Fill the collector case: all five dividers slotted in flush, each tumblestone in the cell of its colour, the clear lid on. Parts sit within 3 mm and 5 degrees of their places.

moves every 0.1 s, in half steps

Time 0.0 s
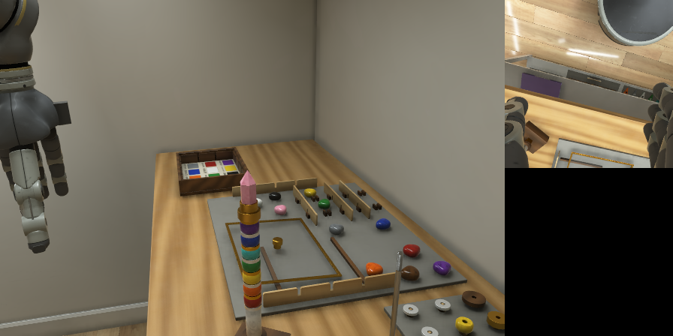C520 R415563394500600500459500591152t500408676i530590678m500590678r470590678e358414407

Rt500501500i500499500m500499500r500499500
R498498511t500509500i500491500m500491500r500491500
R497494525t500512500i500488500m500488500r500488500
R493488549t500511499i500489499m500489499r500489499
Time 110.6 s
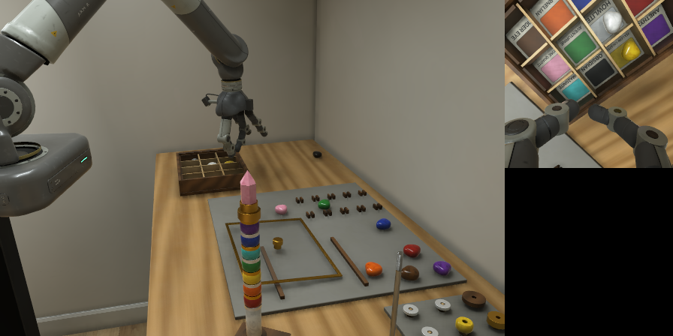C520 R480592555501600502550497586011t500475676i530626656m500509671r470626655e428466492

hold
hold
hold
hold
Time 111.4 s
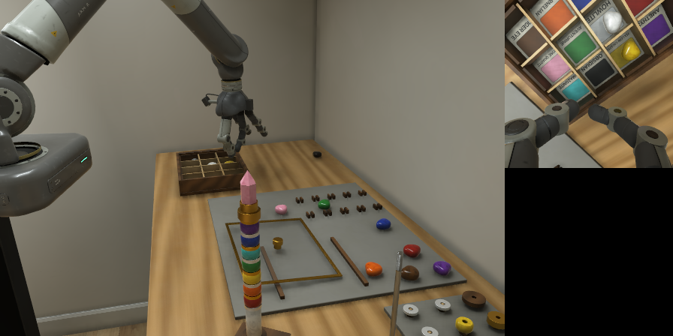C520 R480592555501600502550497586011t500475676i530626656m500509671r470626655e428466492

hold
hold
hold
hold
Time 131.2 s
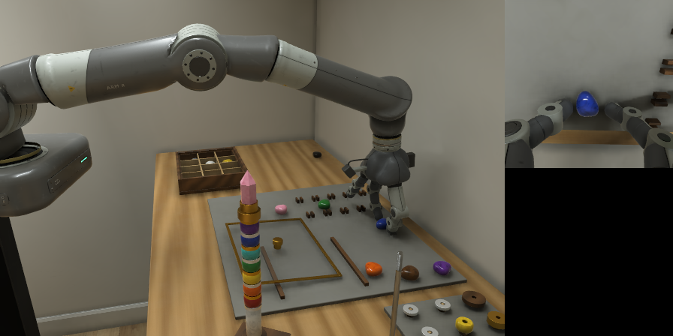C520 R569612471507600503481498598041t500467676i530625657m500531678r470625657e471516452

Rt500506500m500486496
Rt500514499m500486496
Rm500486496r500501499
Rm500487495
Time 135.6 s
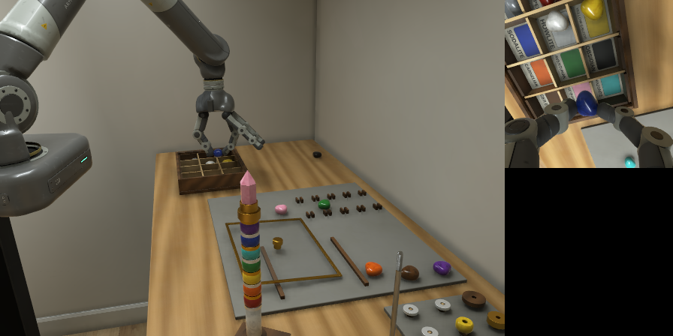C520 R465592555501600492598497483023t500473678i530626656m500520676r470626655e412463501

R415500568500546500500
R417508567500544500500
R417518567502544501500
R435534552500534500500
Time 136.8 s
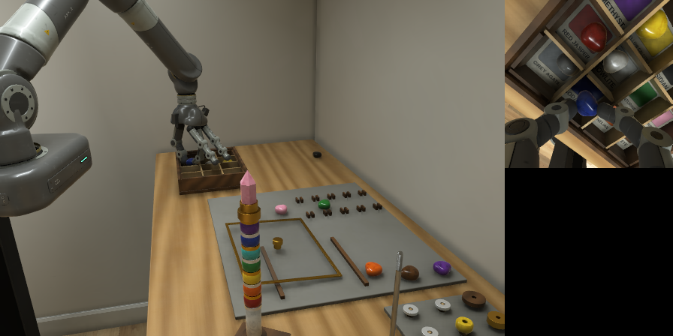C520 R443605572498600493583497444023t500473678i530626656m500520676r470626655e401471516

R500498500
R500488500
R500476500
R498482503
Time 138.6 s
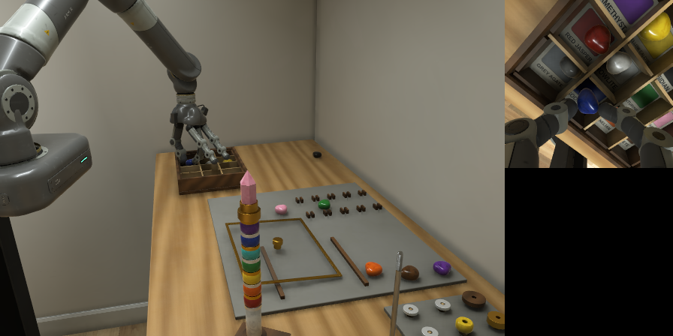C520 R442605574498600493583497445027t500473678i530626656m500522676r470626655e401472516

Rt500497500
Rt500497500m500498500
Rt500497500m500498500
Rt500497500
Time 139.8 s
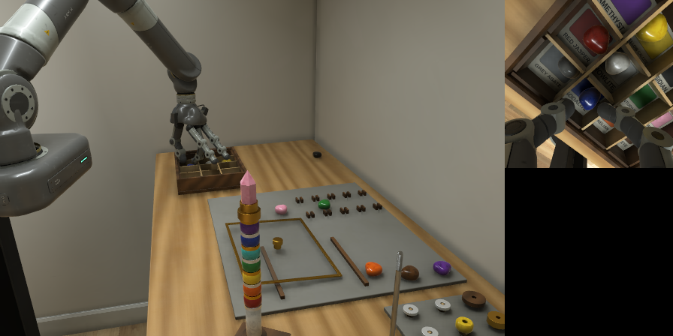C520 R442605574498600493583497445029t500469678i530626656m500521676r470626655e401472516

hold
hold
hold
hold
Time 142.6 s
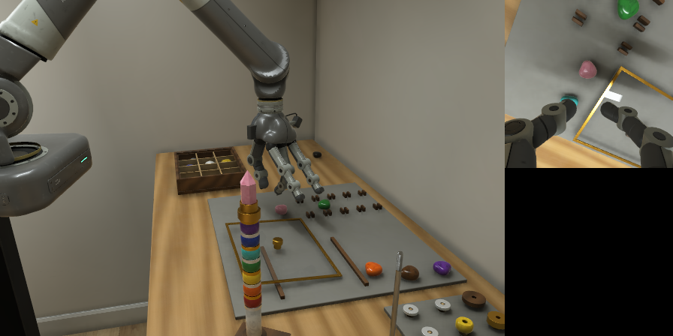C520 R506595486499600496562497422031t500472676i530625657m500526678r470625657e432461478

R562502414501510498500e540522474
R563500415501510498500
R562500414501508498500
R563500412499508497500
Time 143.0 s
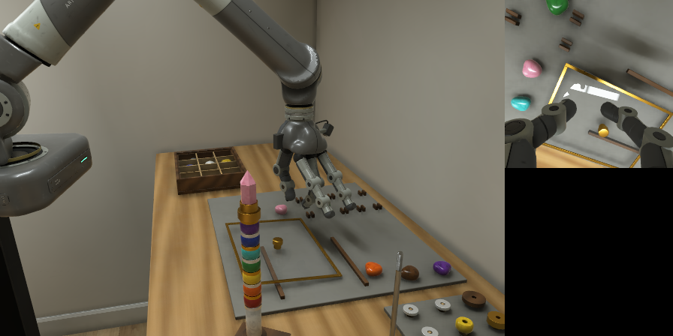C520 R520595466499600497557498418031t500472676i530625657m500526678r470625657e441467471

R562500414499508497500
R563500415501508498500
R565502413501510498500
R563504412499510497500
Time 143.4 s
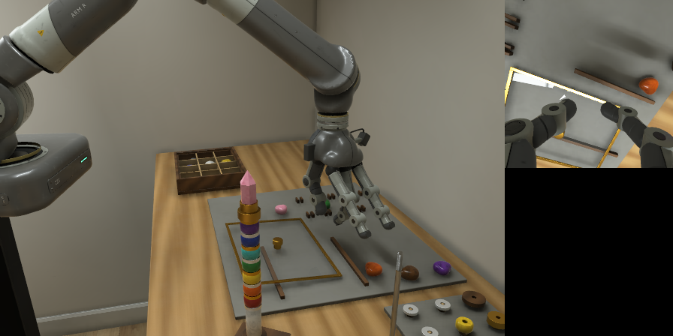C520 R534595447500600498551498414031t500472676i530625657m500526678r470625657e451475462

R561504415499508497500
R559508417499508497500
R553516427499508497500
R537522450
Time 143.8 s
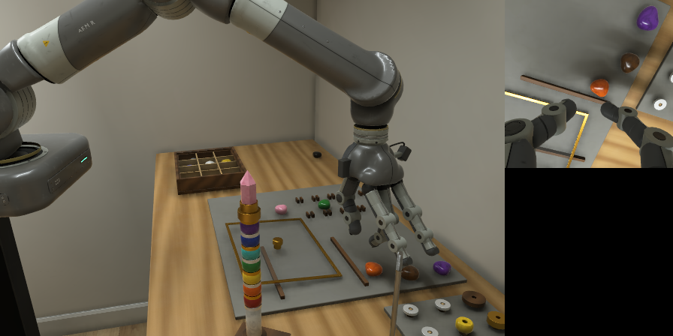C520 R547597428500600497545498411031t500472676i530625657m500526678r470625657e460486452

R521522473501502498500
hold
R501502498
hold
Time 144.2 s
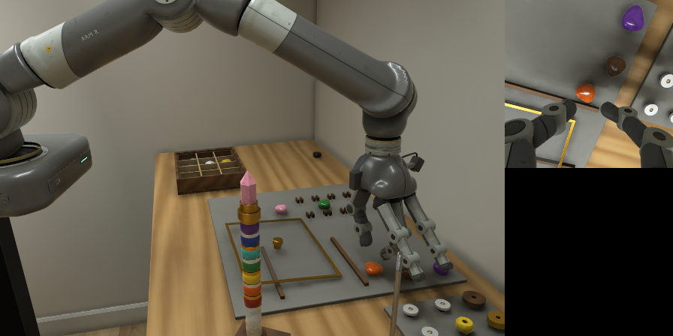C520 R550600425501600498544498410031t500472676i530625657m500526678r470625657e462490449

hold
R501516506t500494500m500506500
R500532510t500493500m500507500
R500542507m500506500
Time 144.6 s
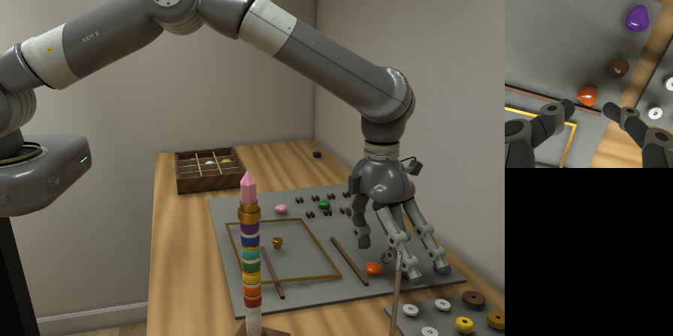C520 R550604426501600498544498410039t500468676i530625657m500530678r470625657e463492450

R499542502498500499500
R498536499
R500526500
R500514500
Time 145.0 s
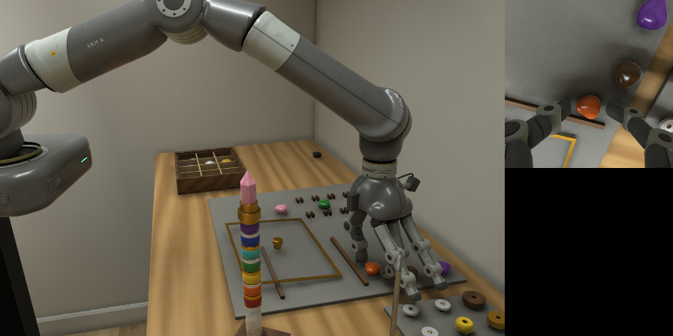C520 R550612426501600497544497410045t500465676i530625657m500533678r470625657e465496450

R500504500
hold
hold
Ri500501499m500494502r500501499
Rt500504500m500486496
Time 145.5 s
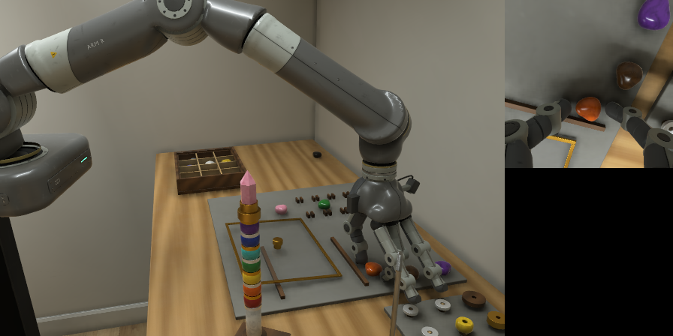C520 R550612426501600497544497410044t500465676i530625656m500532679r470625657e465496450

Rt500514500m500486497
Rm500486496r500501499
Rm500487495
hold
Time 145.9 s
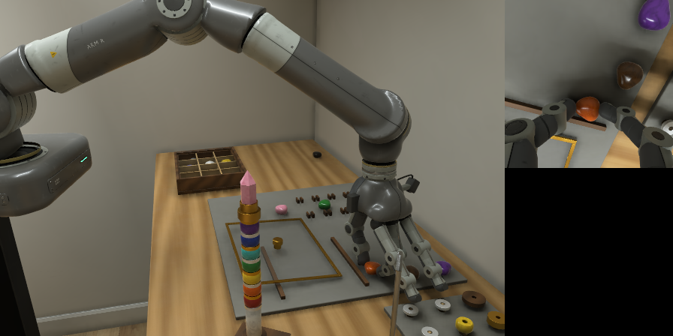C520 R550612426501600498544497410028t500471677i530626656m500522676r470626656e465496450

hold
Rm500488496
Rt500509498
hold
hold
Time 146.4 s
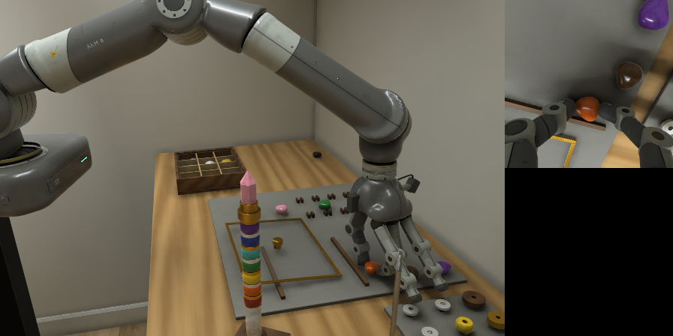C520 R550612426501600498544497410027t500471678i530626656m500521676r470626655e465496450

R500496500
R500488500
R500478500
R499476497
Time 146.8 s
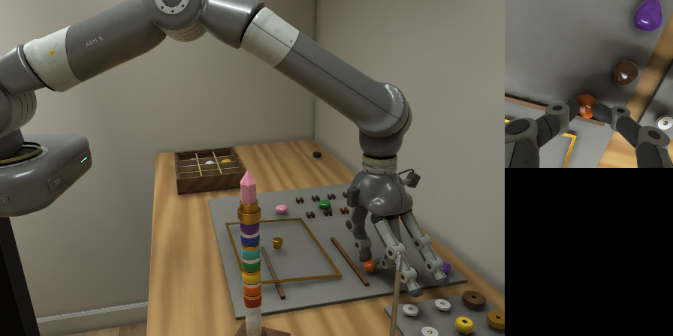C520 R550609426501600497544497410016t500475677i530626656m500514674r470626655e464494450

R500486500t500503499m500496498
Rt500502499m500496498
Rt500501500m500497499
R500500500
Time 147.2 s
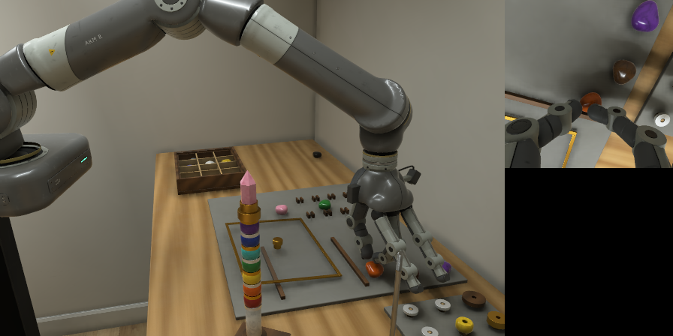C520 R550607426501600497544497410006t500479676i530626656m500508671r470626655e464493450

hold
hold
hold
hold
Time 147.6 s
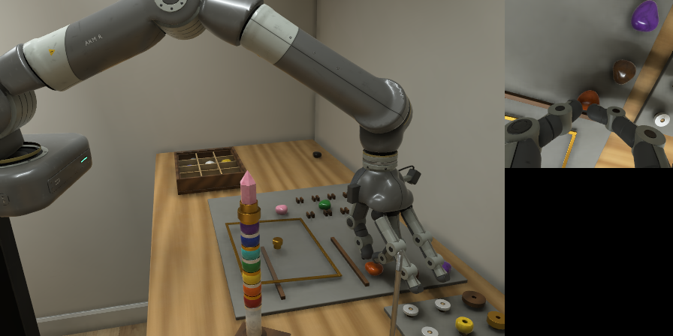C520 R550607426501600497544497410005t500479676i530626656m500508671r470626655e464494450

hold
hold
hold
hold
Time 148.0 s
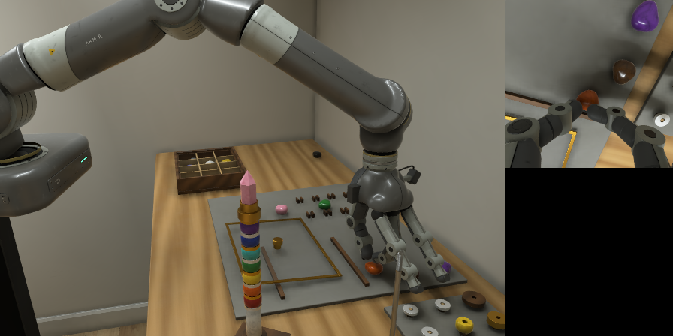C520 R550607426501600497544497410005t500479676i530626656m500508671r470626655e464494450

hold
hold
hold
hold
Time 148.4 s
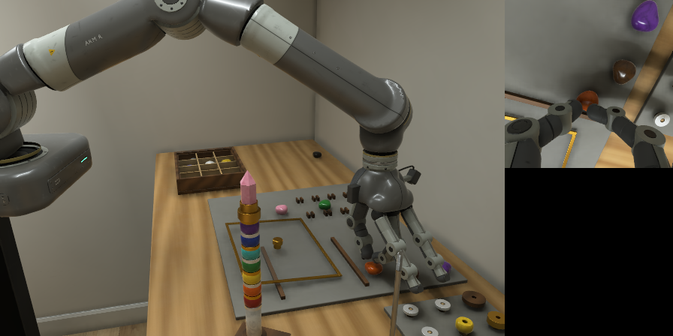C520 R550607426501600497544497410005t500479676i530626656m500508671r470626655e464494450

hold
hold
hold
hold
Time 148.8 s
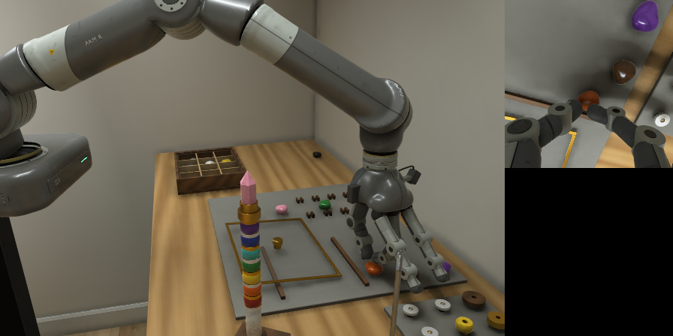C520 R550607426501600497544497410005t500479676i530626656m500508671r470626655e464494450

hold
hold
hold
hold
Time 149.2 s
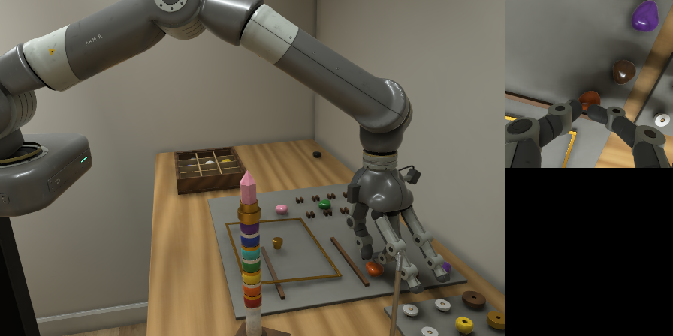C520 R550607426501600497544497410005t500479676i530626656m500508671r470626655e464494450

hold
hold
hold
hold
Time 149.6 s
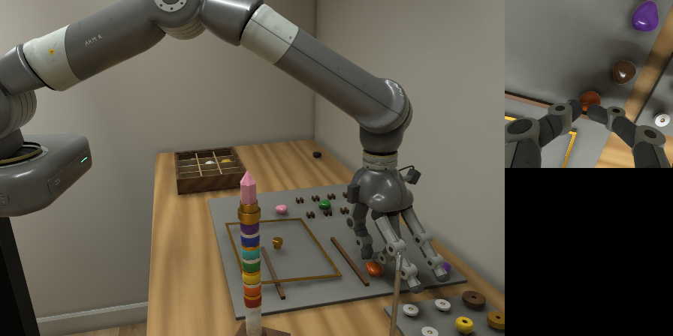C520 R550607426501600497544497410005t500479676i530626656m500508671r470626655e464494450

hold
hold
hold
hold
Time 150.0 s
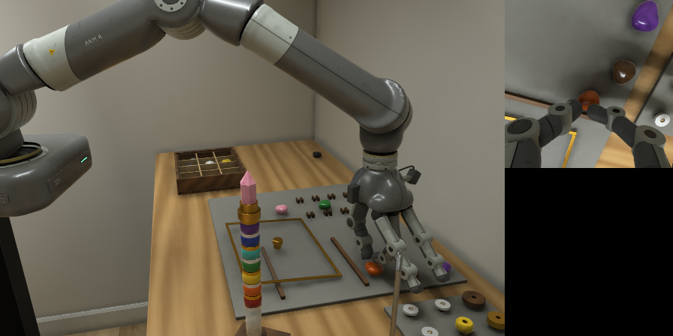C520 R550607426501600497544497410005t500479676i530626656m500508671r470626655e464494450

hold
hold
hold
hold
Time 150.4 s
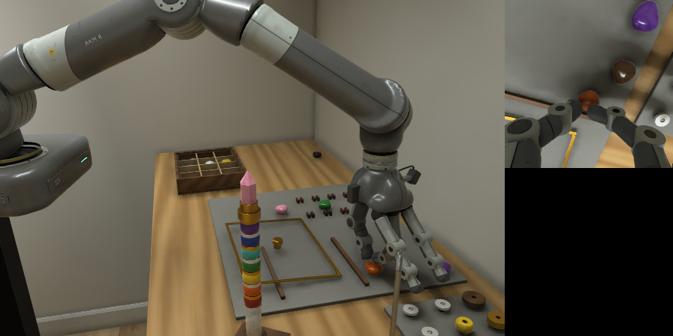C520 R550607426501600497544497410005t500479676i530626656m500508671r470626655e464494450

hold
hold
hold
hold
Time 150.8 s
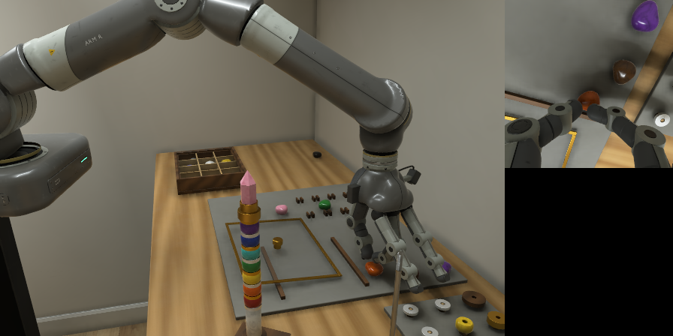C520 R550607426501600497544497410005t500479676i530626656m500508671r470626655e464494450

hold
hold
hold
R500496500t500498500i500499501m500506503r500498501
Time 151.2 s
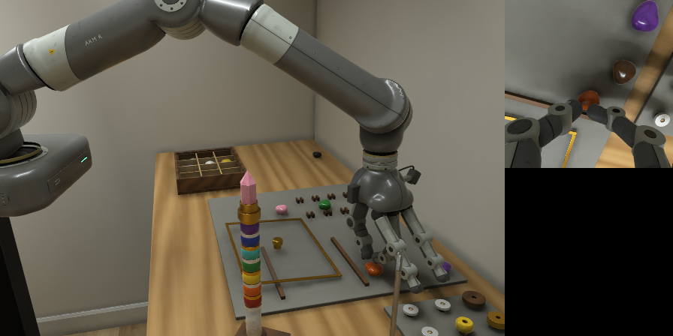C520 R550607426501600497544497410005t500479676i530626656m500508671r470626656e464494450

R500480500500504500500t500490500m500521507
R500464500500508500500t500485500m500524506r500499501
R500470500500518500500t500488500
R498486499500530500500m500509501
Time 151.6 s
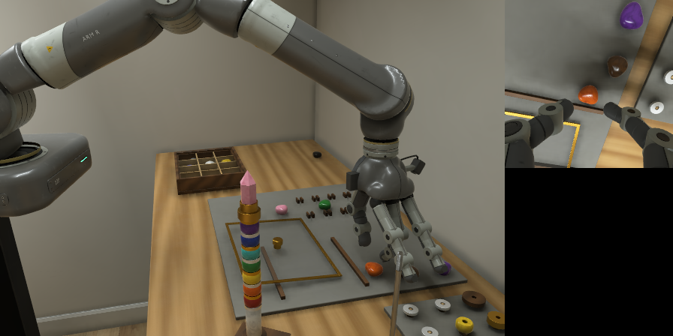C520 R550601426501600497534497406041t500467676i530625657m500531678r470625657e463491451

R499494497500536500500
R501496498500536500500
R498496499500536500500
R500496500500536500500
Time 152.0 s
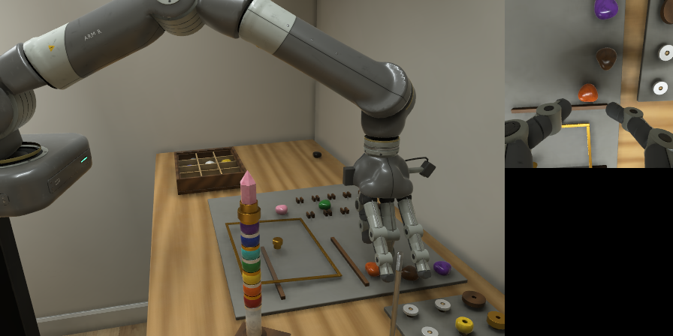C520 R550601426500600497506497400044t500465676i530625657m500533678r470625657e463492453

R501496498500534500500
R498498499500532500500
R498498499500528500500
R500498500500520500500
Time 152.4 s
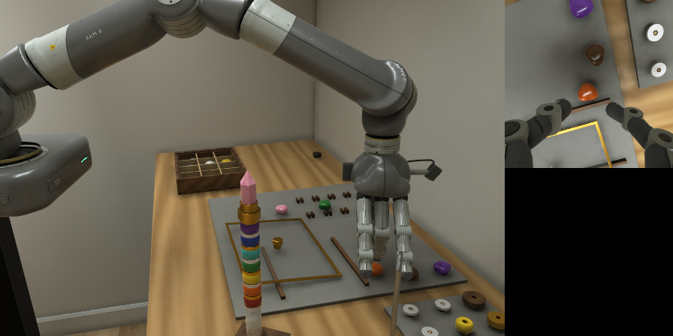C520 R550600426500600497485497401044t500465676i530625657m500533678r470625657e463493455

hold
R500500500500502500500
hold
hold
R500516500
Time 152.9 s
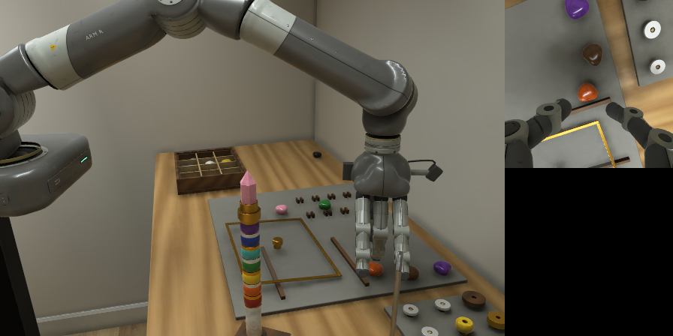C520 R550600426500600497480497402044t500465676i530625657m500533678r470625657e463493455

R498534499
R498544499
R498542499
R500534500
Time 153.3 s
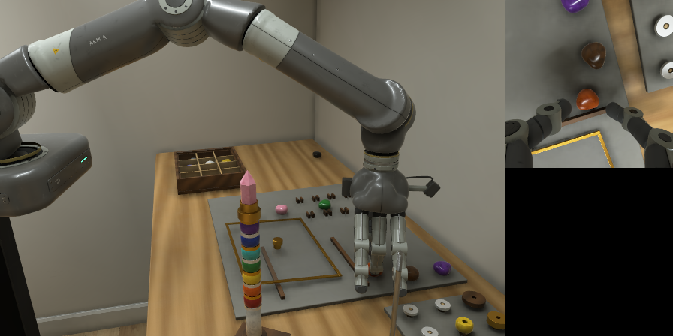C520 R549609426499600497481497402044t500465676i530625657m500533678r470625657e465497455

R500524500
R500514500
hold
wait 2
Rt500508500i500501499m500492500r500502498
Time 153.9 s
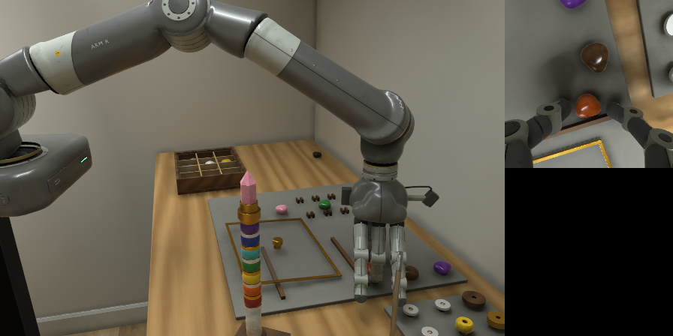C520 R550612426500600497481497402044t500465676i530625657m500533678r470625657e466499455

Rm500486496
Rm500486496
Rm500487496
Rt500505499m500487495
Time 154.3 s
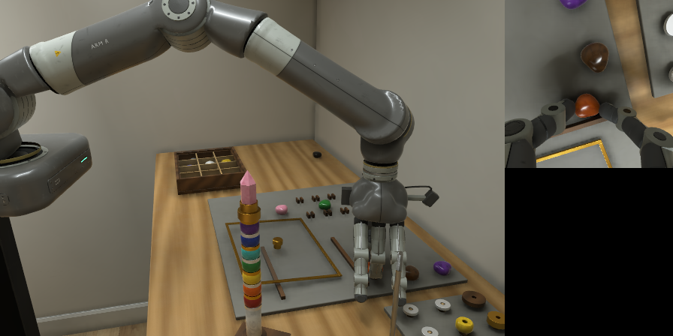C520 R550612426500600497481497402029t500470676i530626656m500523676r470626655e466499455

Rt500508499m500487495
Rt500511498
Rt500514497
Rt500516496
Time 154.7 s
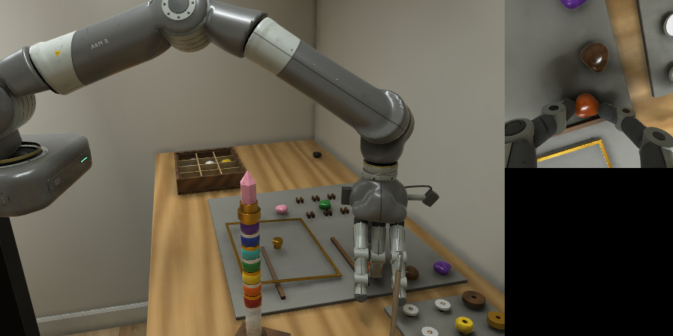C520 R550612426500600497481497402028t500471677i530626656m500522675r470627655e466499455

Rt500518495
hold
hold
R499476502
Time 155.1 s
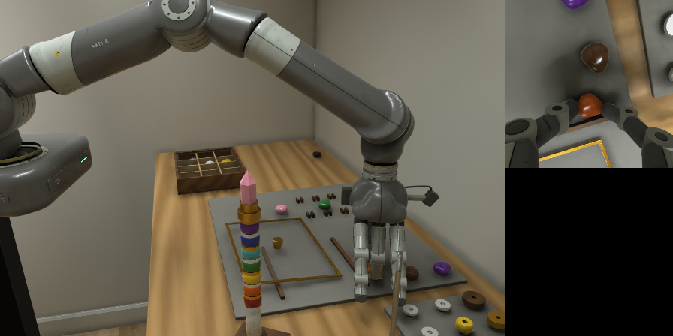C520 R550612426500600497481497402027t500475676i530626656m500526676r470627655e466499455

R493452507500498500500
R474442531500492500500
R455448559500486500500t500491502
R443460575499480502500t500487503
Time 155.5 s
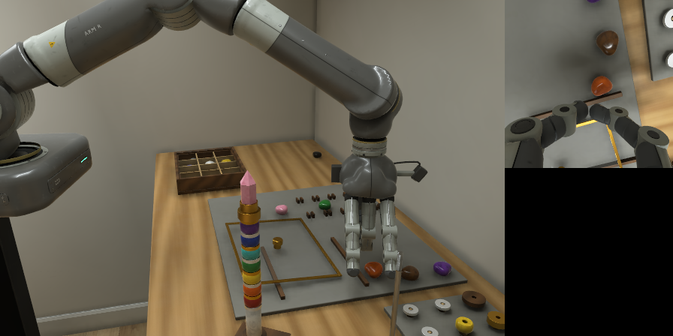C520 R544601432501600497486498401002t500485673i530626656m500510671r470627655e460487460

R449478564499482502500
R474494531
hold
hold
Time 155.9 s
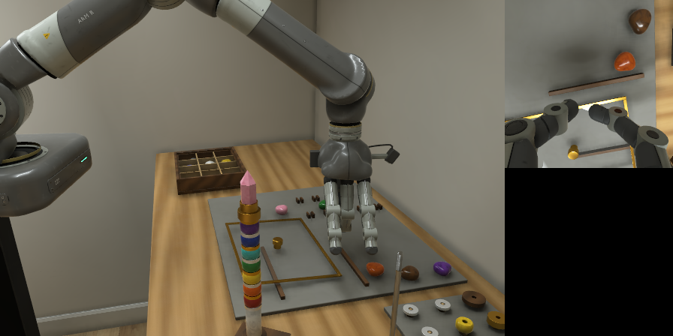C520 R537598441500600497494497400013t500474676i530626656m500510671r470627655e454480465

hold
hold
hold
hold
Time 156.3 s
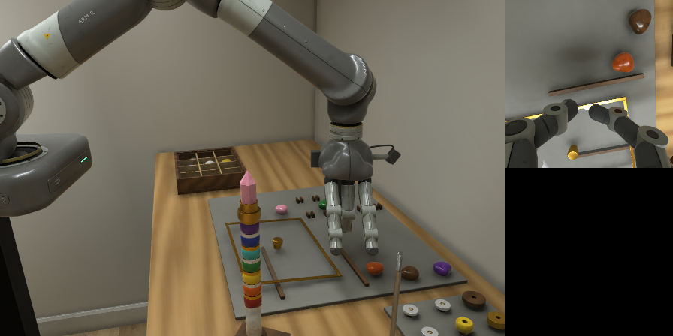C520 R538598441500600497494497400013t500474676i530626656m500510671r470627655e454480465

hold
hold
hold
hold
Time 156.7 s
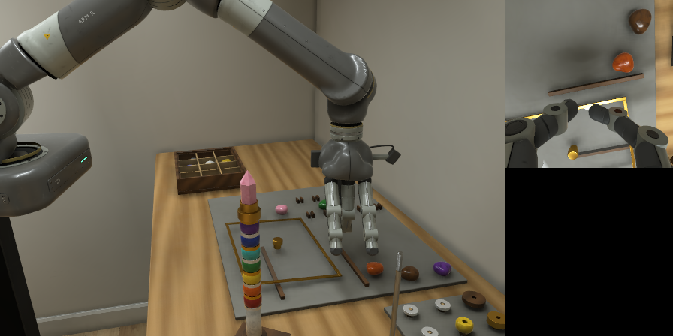C520 R538598441500600497494497400013t500474676i530626656m500510671r470627655e454480465

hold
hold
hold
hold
